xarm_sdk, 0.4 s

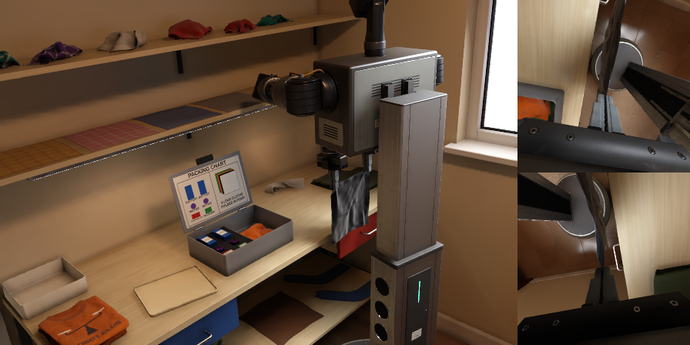R 285 -195 1011, -8 -2 -100, 97 23 -8, 2. L 236 13 1012, -8 -2 -100, -97 -22 8, 2. Base. Camera -1105 1080 1746, 81 -45 -36, -51 -86 -7
right.set_servo_cartesian([284.8, -195.2, 1011.1, -175.4, 0.0, 103.1])
right.set_gripper_position(14)
left.set_servo_cartesian([235.7, 13.4, 1011.6, 175.2, 0.0, -77.1])
left.set_gripper_position(14)
base.move(0.0, 0.0, 0.0)

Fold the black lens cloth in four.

right.set_servo_cartesian([283.9, -194.5, 925.0, -175.0, 0.3, 103.2])
right.set_gripper_position(34)
left.set_servo_cartesian([234.8, 13.8, 924.4, 175.1, -0.2, -76.9])
left.set_gripper_position(0)
